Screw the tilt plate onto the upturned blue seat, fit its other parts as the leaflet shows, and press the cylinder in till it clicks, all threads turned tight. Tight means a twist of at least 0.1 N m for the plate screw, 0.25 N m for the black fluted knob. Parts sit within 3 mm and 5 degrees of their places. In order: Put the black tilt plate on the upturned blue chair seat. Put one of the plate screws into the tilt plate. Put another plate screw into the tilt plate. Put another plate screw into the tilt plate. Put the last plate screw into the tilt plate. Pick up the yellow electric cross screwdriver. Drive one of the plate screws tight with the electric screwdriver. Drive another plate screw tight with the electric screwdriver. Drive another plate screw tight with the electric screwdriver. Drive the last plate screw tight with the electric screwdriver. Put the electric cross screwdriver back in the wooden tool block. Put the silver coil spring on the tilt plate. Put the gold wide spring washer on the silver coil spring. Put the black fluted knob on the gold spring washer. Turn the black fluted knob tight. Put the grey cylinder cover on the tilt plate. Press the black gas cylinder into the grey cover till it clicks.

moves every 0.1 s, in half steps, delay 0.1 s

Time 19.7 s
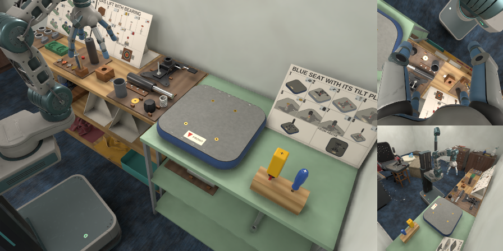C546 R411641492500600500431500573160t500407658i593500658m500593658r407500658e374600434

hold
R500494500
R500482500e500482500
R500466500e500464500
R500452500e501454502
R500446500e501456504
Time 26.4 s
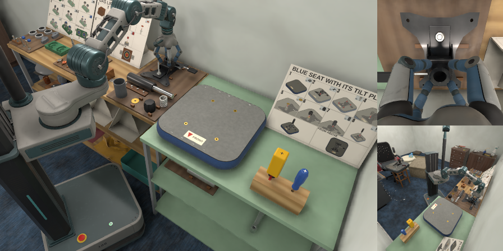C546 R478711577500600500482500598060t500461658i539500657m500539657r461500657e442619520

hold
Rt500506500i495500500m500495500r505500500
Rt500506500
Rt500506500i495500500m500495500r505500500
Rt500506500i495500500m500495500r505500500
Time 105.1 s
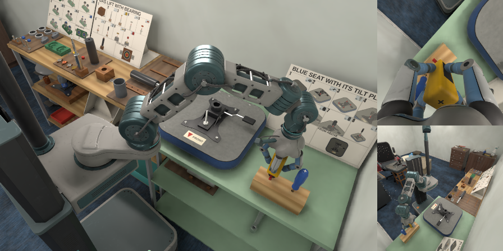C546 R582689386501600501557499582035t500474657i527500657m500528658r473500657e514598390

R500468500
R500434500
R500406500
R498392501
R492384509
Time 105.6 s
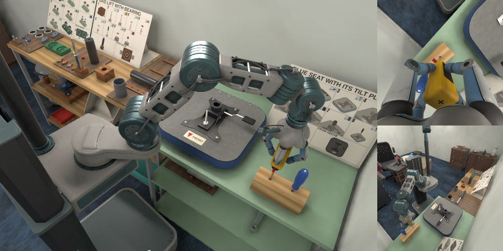C546 R582674386501600501557499582035t500474657i527500657m500528658r473500657e511596390

R481390521
R454418548
R429450575
R416472592
R413482595
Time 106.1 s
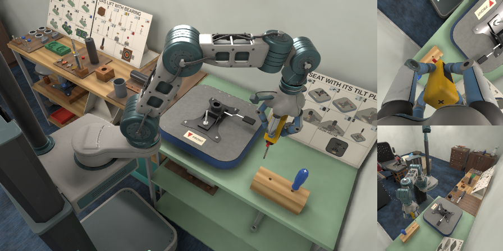C546 R571654398501600501557499582035t500474657i527500657m500528658r473500657e500588395

R414492592499500503500
R414500592
R414508592
R416518587
R425530576
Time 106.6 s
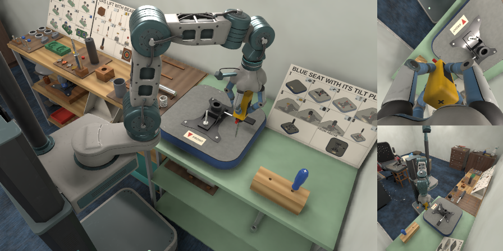C546 R548654422501600500557499582035t500474657i527500657m500528658r473500656e480581405

R439540566
R456546547
R472550530
R486548515
R494538506
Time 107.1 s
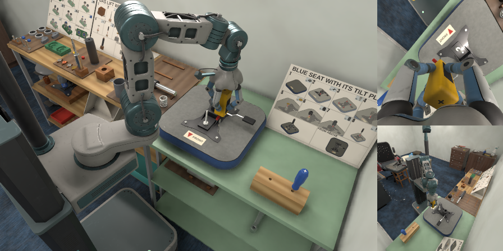C546 R536666435500600500557500582035t500474657i527500657m500528658r473500656e471581410

R498520501
hold
R499498498498500501500t500530484
hold
R500498500500500500500
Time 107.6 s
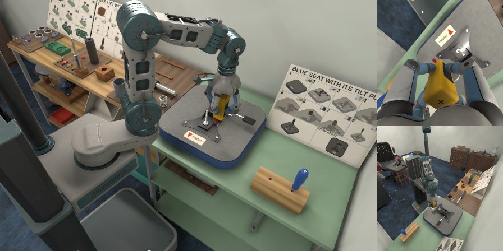C546 R535670436500600500557500582035t500474657i527500657m500528658r473500656e472581411

R500498500
hold
R503502503
R508506504
R505510503
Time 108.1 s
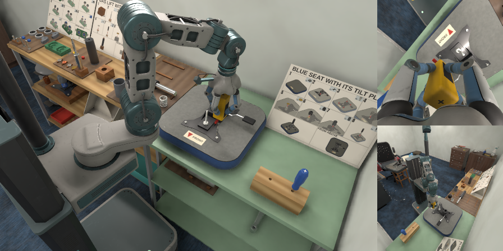C546 R536671436500600500557500582035t500474657i527500657m500528658r473500656e473581411

R502514499
hold
R500502500
hold
hold
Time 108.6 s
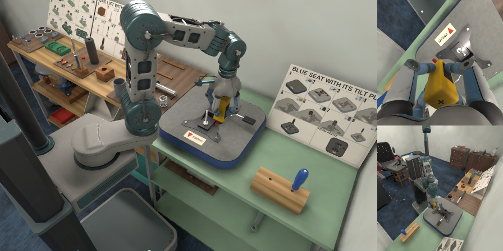C546 R536673436500600500557500582035t500474657i527500657m500528658r473500656e474581412

hold
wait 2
R500504500
R500508500
R500510500500502500500
R500512500
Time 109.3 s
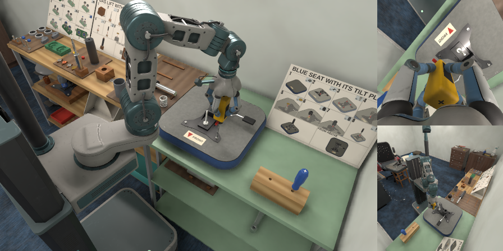C546 R536673436500600500557500582035t500474657i527500657m500528658r473500656e474581412

hold
R500512500
R500512500500502500500
hold
hold
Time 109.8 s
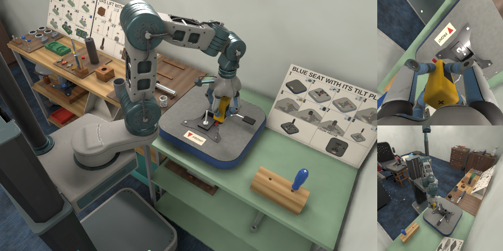C546 R537673436500600500558500582035t500474657i527500657m500528658r473500656e474581412

R500514500500502500500
hold
R498512501
R498512501500502500500
hold
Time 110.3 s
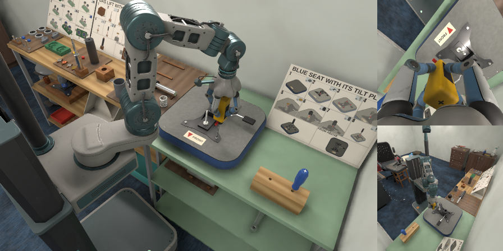C546 R536673436500600500559500581035t500474657i527500657m500528658r473500656e474581412

R500512500
R502512499501502502500
hold
R500512500500502500500
hold
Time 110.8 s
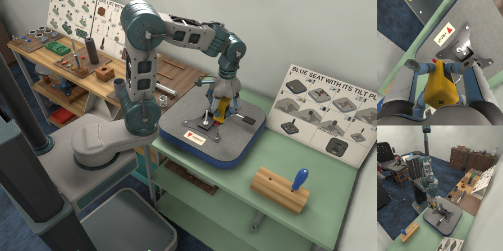C546 R537674436500600500560500580035t500474657i527500657m500528658r473500656e475581412

hold
R500512500500502500500
R500512500t500529484i457501470r542501471
hold
R500512500
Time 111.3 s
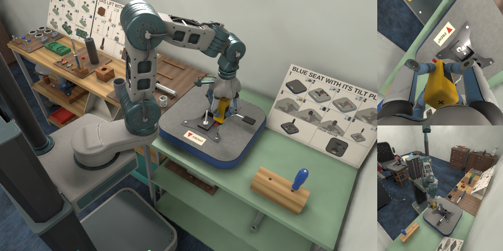C546 R536674436500600500561500579035t500474657i527500657m500528658r473500656e475581412

R500512500500502500500
hold
R498512501
R498514501500502500500
R503498501500500500500
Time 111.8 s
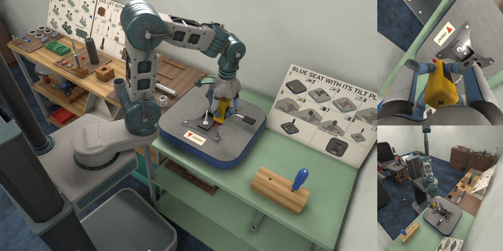C546 R537674436500600500561500579035t500474657i527500656m500528658r473500656e474581412

hold
R501500502
hold
hold
R502500499500498500500
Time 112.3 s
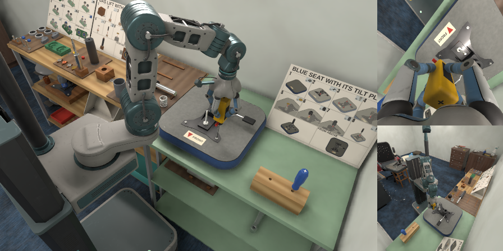C546 R537674436500600500559500580035t500474657i527500656m500528658r473500656e475581412

R503496501500492500500
R501480502500494500500
R495464504
R472460517
R450468533
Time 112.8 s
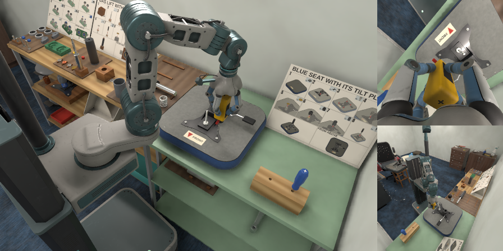C546 R537670437500600500556500583035t500474657i527500657m500528658r473500656e473581411

R430482550
R417496556500502500500
R414506554
R423510549
R434512544500500500500
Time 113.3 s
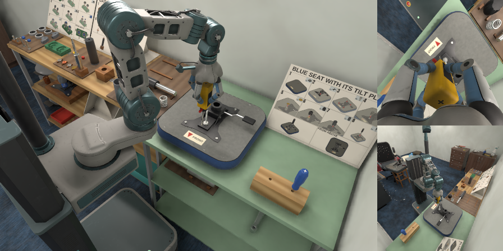C546 R518667449501600500557500582035t500474657i527500657m500528658r473500656e460581412

R445512538
R455508529
R467506521
R483504512
Rt500528485i457501470m500454467r542501471
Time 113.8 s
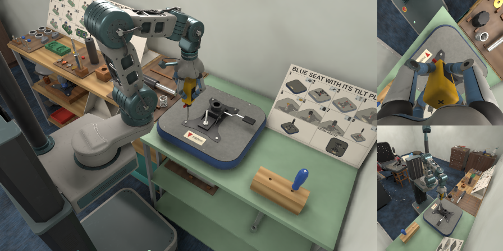C546 R505670458501600500557500582035t500474657i527500656m500528658r473500656e453581413

R498498501
hold
hold
R499500498
R499504498
R499510498
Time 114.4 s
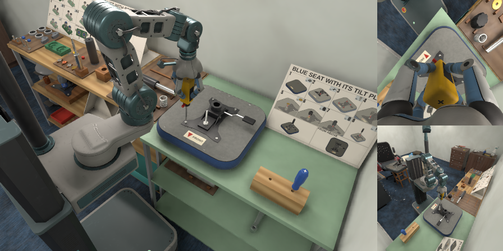C546 R504671458501600500557500582035t500474657i527500656m500528658r473500656e453581413

R500512500
R500508500
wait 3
R499504498
R499508498
R500510500
